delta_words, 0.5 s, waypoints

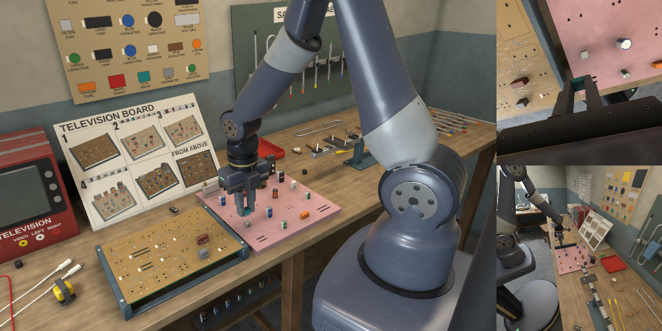R -25 485 688, 0 100 1, 82 -1 57, 19. Base. Camera 564, -2 47 88, 100 4 0

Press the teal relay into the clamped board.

R left 116 up 1 near 111 tipaway 0 close 19 B500500500
